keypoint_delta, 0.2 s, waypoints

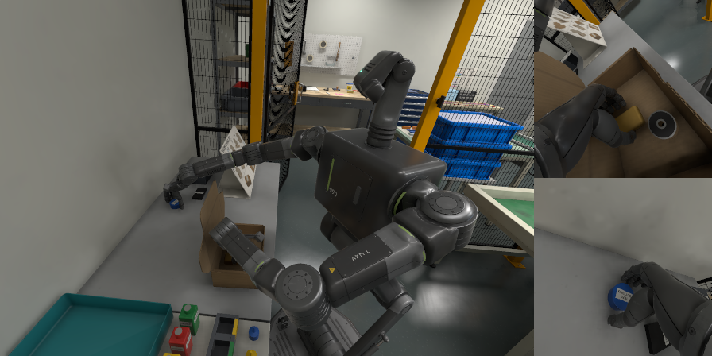R -412 707 949, 0 100 0, -85 0 52, 76, tips 15 1 124, 21 92 126, 4 92 125, -13 93 122, -28 94 107. L -79 683 627, 0 100 0, -2 0 -100, 54, tips 15 -12 125, 21 -80 125, 4 -81 126, -13 -81 122, -28 -93 108. Base. Camera 1523, 3 49 87, 100 -5 0

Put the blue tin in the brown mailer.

R501499501494499501501499495t500500500i500500500m500500500r500500500l500500500 L500500499500500502500499502t500499500i500500500m500501500r500500500l500505501 B500500500
